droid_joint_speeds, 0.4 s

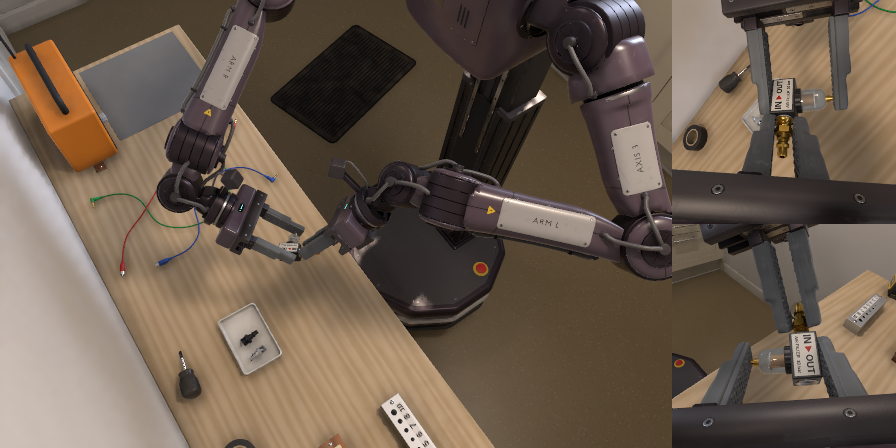R joints 78 -6 -121 29 -22 83 -152, 524 124 174, -56 72 -40, 69 68 25, 54. L joints 18 59 -37 127 -34 -46 -140, 508 154 190, 71 -24 -67, -66 -55 -50, 14. Torso joints 857. Camera 709 526 1088, -26 -38 -89, -83 56 1

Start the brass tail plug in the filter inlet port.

[0.00, 0.00, 0.00, 0.00, 0.00, 0.00, 0.00, 0.59, -0.04, 0.07, 0.00, 0.05, 0.08, 0.00, -0.05, 1.00, 0.000]
